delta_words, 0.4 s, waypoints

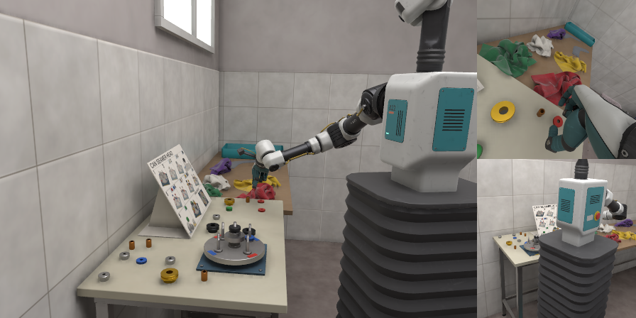R 77 450 1582, -15 99 1, 4 0 100, 27, tips 16 18 106, 16 76 108, 6 44 74, -10 40 66, -22 39 59. Base. Camera 1379, 0 20 98, 100 -2 0

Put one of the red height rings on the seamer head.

R right 52 down 27 away 20 cw 7 open 1t500500500i500501499m500500500l501500500 B500500500
